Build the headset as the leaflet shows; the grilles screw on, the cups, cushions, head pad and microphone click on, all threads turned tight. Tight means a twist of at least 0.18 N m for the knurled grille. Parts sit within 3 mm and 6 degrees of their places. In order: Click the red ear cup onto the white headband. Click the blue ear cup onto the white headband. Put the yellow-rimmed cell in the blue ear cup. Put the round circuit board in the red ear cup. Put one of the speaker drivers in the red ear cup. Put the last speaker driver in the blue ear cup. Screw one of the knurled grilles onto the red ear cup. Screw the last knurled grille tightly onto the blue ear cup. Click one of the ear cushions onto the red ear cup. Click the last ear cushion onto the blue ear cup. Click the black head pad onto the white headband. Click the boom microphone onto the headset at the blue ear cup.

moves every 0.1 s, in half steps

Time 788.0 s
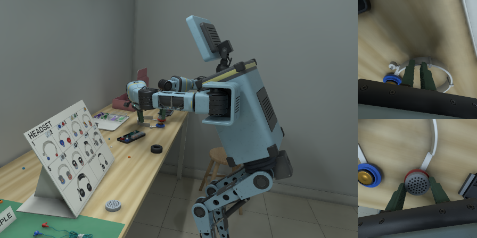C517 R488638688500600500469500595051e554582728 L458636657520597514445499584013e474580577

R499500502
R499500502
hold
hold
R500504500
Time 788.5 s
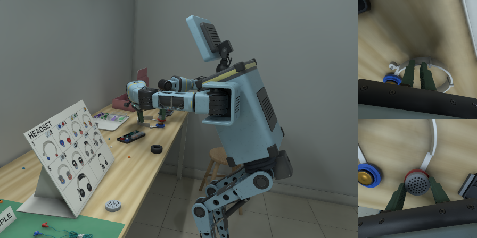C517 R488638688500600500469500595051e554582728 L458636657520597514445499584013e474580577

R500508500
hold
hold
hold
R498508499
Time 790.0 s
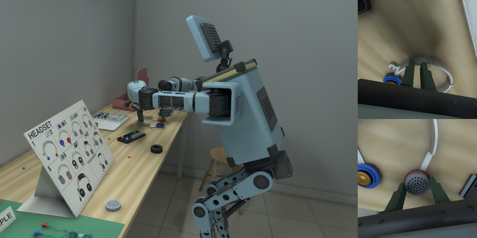C517 R489640688500600501469499595050e554583728 L458636657520597514445499584014e474580577

hold
hold
hold
R500500500498500499510
hold
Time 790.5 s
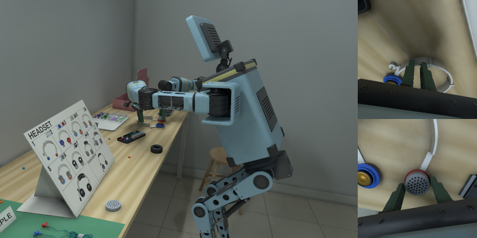C517 R489639688500600500468500595061e554583728 L458636657520597514445499584013e474580577

hold
hold
R499502502500524500500
R497502501500568500500e500500500
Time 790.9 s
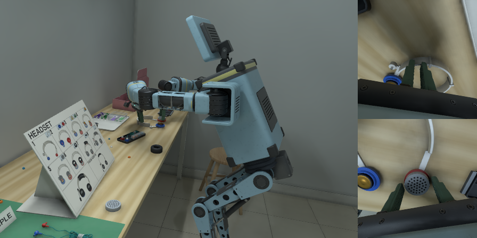C517 R489640688500600500482500598060e554584728 L458636657520597514445499584013e474580577

R498502499498602499500
R500500500498612499500
R500500500499612497500
R499500502501610498500e499506497
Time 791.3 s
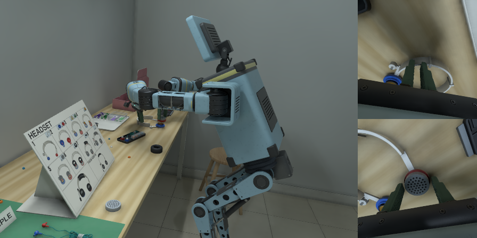C517 R488639688500600500560500580060e554585728 L458636657520597514445499584014e474580577

R500502500500612500500
R500502500498612499500
R500502500498612499500e502504501
R497500501500612500500
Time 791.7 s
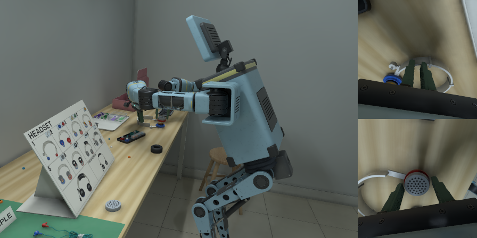C517 R489640688500600500600500509060e555587728 L458636657520597514445499584013e474580577

R499500502501612498500
R500500500498612499500
R500502500498612499500
R500500500498612499500e499508497
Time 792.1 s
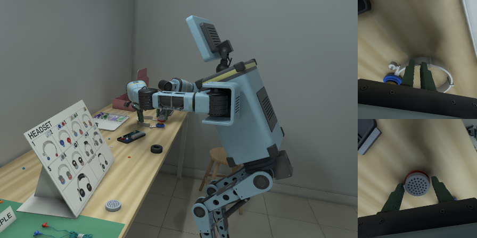C517 R489640688500600500574500432060e555590727 L458636657520597514445499584013e474580577

R498500499498612499500
R497500501498612499500
R500502500498588499500
R500502500500542500500
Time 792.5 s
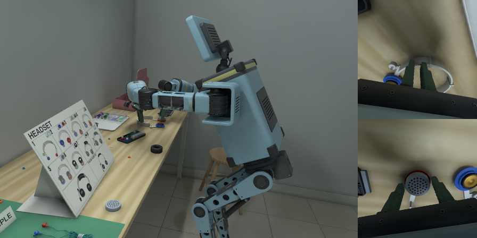C517 R489640688500600500512500401060e555592726 L458636657520597514445499584013e474580577

hold
hold
R500500500500500500460
R497500501500500500460
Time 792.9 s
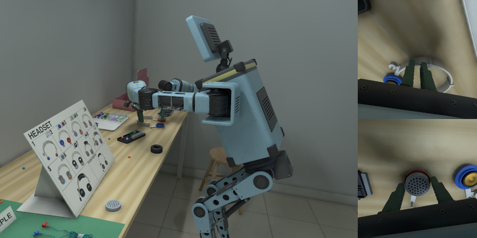C517 R489640688499600500511500401052e555592726 L458636657520597514445499584014e474580577

R497500501500500500460
R497500501500500500490
R498500499498500499490
R498500499498500499490
R498500499500492500500
R498500499500454500500
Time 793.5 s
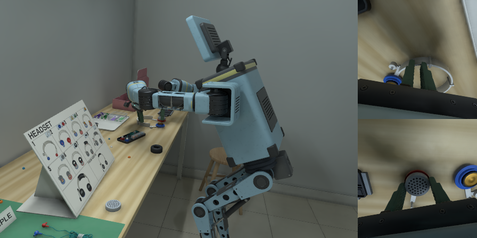C517 R488640688500600500513500401051e555592726 L458636657520597514445499584013e474580577

R500502500500410500500e498484504
R501502498500386500500
R501500498502384501500
R501500498502384501500
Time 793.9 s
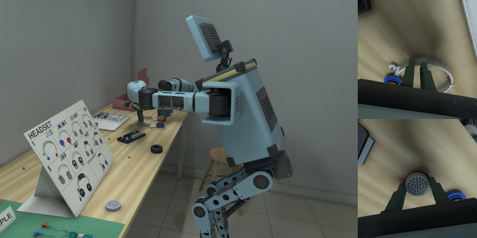C517 R488639688500600500575500434051e555589727 L458636657520597514445499584013e474580577

R499502497502384501500
R499502497502386501500e498484504
R499500497501386503500
R501500498501384503500
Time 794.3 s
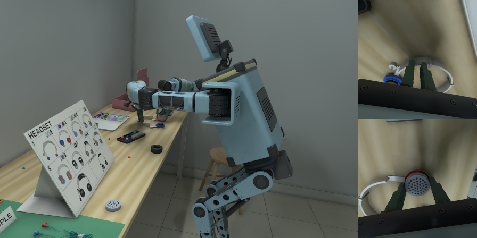C517 R488639688501600500599499512051e554587727 L458636657520597514445499584013e474580577

R501500498501384503500
R499500502500388500500
R499500502500388500500e499486502
R500502500500388500500
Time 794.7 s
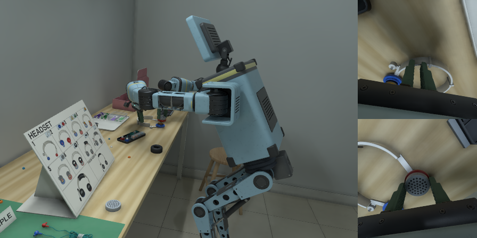C517 R488639688500600500556500583051e554585728 L458636657520597514445499584013e474580577

R499502502502388501500
R499504502502388501500
R499504502500394500500e499490502 L501508498
R499502502500434500500 L499498497
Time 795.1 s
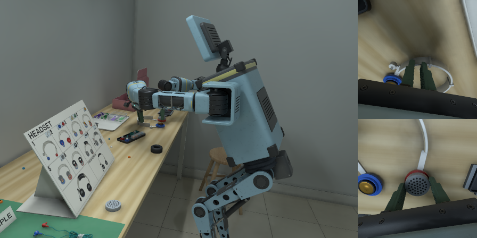C517 R488639688500600500478500598051e554583728 L458636657520597514445499584014e474580577

R499502502500476500500 L496484496
L491466496
R502500501 L489452495
R502496501 L490450493
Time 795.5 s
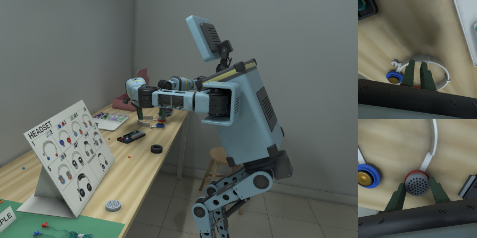C517 R488639688500600500468500595051e554582728 L457630656520597513445500584014e473577576

R500494500 L492456494
L495474497
hold
hold
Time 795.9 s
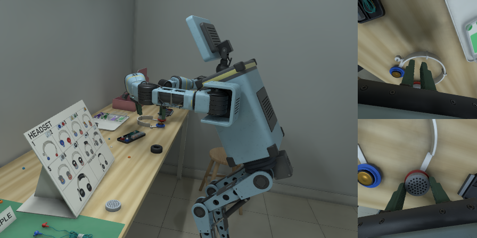C517 R488638688500600500468500595051e554582728 L456624655520597513445500584014e473574576

hold
hold
R500498500
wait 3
R500506500
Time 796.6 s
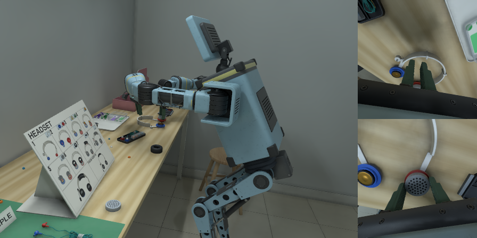C517 R488638688500600500468500595051e554582728 L456624655520597513445500584014e473574576

R501510498
hold
R500502500
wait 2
R500508500 L500500500
R500514500
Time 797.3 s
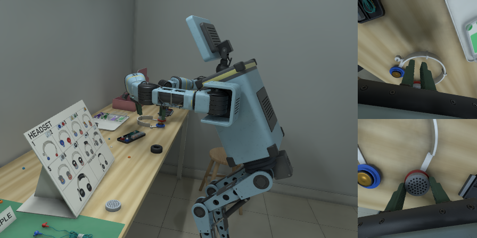C517 R488639688500600500468500595051e554582728 L456624655520597513445500584014e473574576

R500522500
R500530500
hold
hold
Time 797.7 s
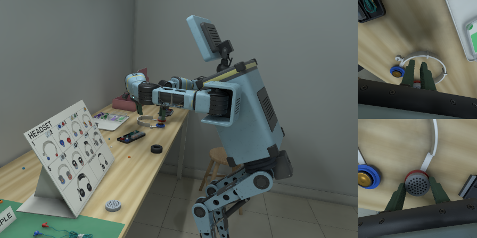C517 R488640688500600500468500595051e554583728 L456624655520597513445500584014e473574576

R500522500
R500514500498502499500
R500514500498512499500
R500514500500522500500
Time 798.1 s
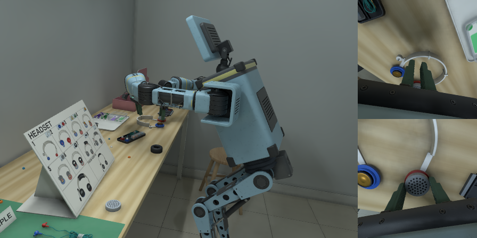C517 R488639688500600500473500596051e554583728 L456624655520597513445500584014e473574576

R502514501498528499500
R502514501498528499500
R502514501498518499500
hold
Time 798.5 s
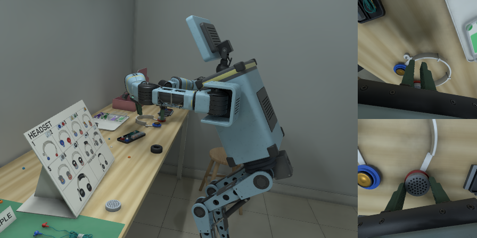C517 R488639688499600500488500599051e554584728 L456624655520597513445500584014e473574576

hold
R503514499499500497510 L500500500500500500540
R503514499499500497509 L500500500500500500540
L499500502500500500540
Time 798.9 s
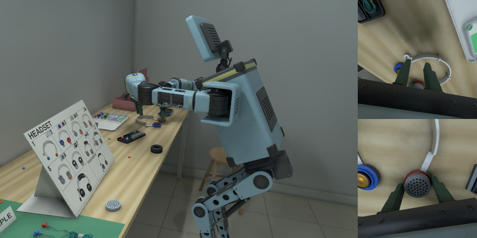C517 R488641688501600500488500599060e554584728 L456624655520597513445500584036e473574576

R499498502499502502500 L500500500500500500540
L500500500500500500526
hold
R500498500 L500502496
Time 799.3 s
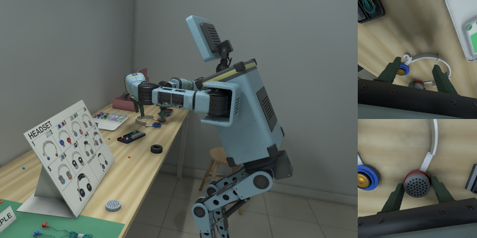C517 R488641688500600500489500599060e554584728 L456624655520597513445500584069e473573576

R500482500 L502502474
R500462500 L502500447499498502500
R501444498e495470502 L502500420496498503500
R501436498e495466502 L503500401
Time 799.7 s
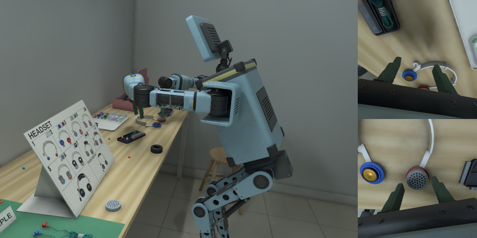C517 R488632688500600500489500599060e554581728 L456624642519598512445500583069e470574565

R500442500e498466504 L503500390497500501500
R500456500e497476501 L504500388498500504500
R500476500 L504500388496498503500
L505500386497498501500
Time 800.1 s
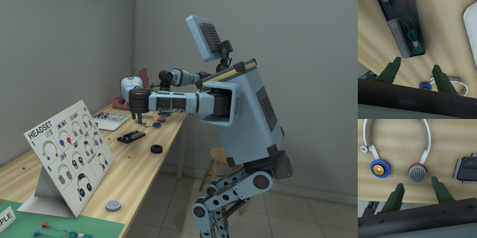C517 R488624688500600500489500599060e553576729 L456624618516598511444500583069e468574540

L505500386497500501500
L503500387497500501500
L503500387497500501500
L504500388496498503500
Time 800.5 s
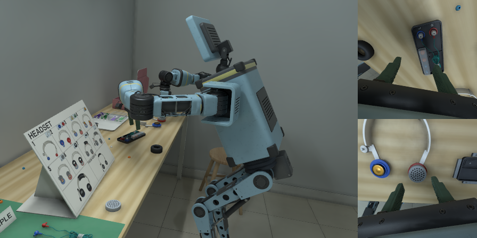C517 R488624688500600500489500599060e553576729 L457624593514599510443500582069e473574518

L504500388e545486406
L504500388496498503500e551490411
L504498388e554494418
L503500387497500501500e563496418
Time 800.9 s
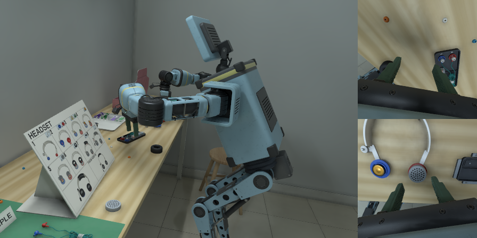C517 R488625688500600500489500599060e553576729 L458624569512599508442501582069e484572498

L503500387496500503500e567498424
L502498389e568490431
L504502388496498503500
R500498500 L503498390
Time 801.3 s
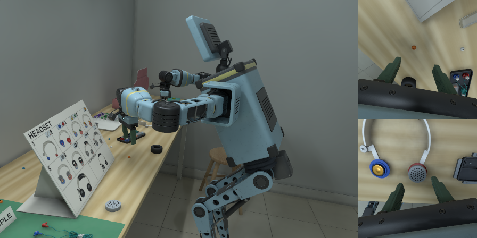C517 R488624688500600500489500599060e553576729 L458624544510599506442500581069e499571482

L504500388498498504500
L503500387
L503500387496498503500
L504500388
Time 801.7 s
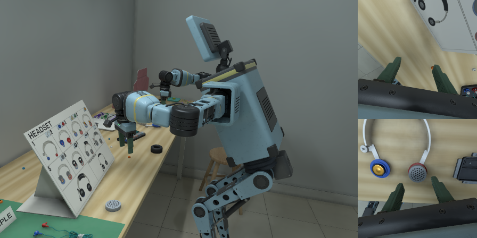C517 R488624688500600500489500599060e553576729 L459624520508600505441501581069e515569472

L504500388496500503500
L503500387498500504500e558500478
L503500387498498504500
L503500387496498503500
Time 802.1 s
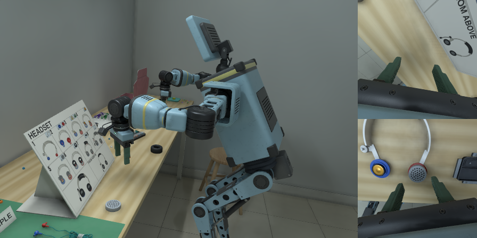C517 R488624688500600500489500599060e553576729 L460624495505600504440500580069e528568467

L504500388496498503500
L503500390496498503500
L504500388496498503500e525502495
L504500388496500504500e520502496
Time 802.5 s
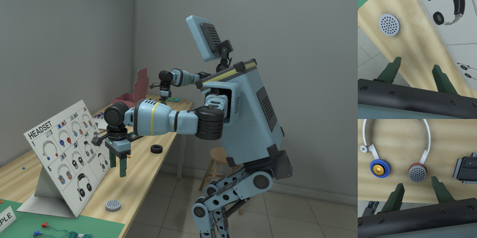C517 R488624688500600500489500599060e553576729 L460624471503600502439500579069e535567466

L503500392e510502498
L503498396496498503500e504500500
L502498416498498504500
L502500438498498504500
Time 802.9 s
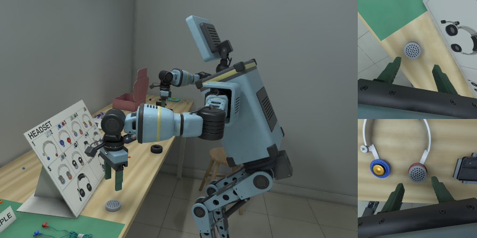C517 R488624688500600500489500599060e553576729 L461624451501600501439500579069e536567465

L501500467
L500500491497500501500
hold
L500500500
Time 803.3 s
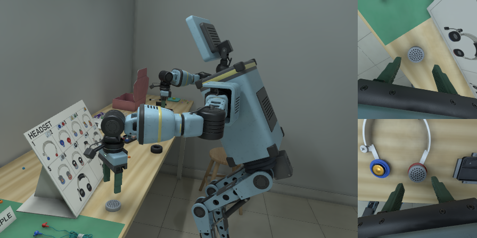C517 R488624688500600500489500599060e553576729 L461624448500600500438500579069e536567465

L500504500
L502522501
L506540501
L506556501e503508499
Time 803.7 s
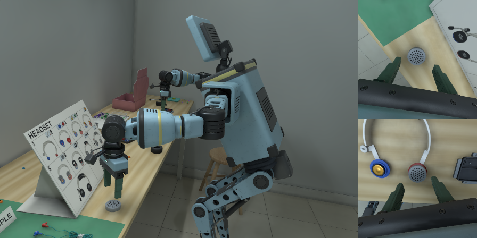C517 R488624688500600500489500599060e553576729 L462630448500600500438500579069e536567465

L506562501e498512499
L504556502
L502544501
L500530500
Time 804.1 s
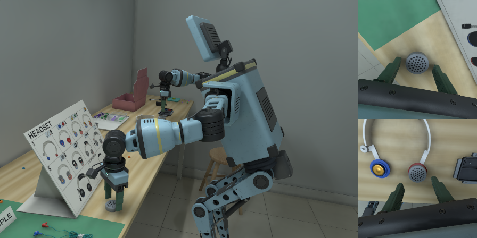C517 R488624688500600500489500599060e553576729 L462641448500600500438500579069e536569465

L500518500
hold
L500502500
hold
hold
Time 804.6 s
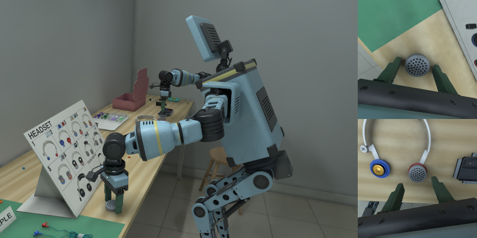C517 R488624688500600500489500599060e553576729 L462643448500600500438500579069e535569466

R500500500500500500460 L500500500500500500460
R500500500500500500460 L500500500500500500460
R500500500500500500462 L500500500500500500460
L500498500500500500460
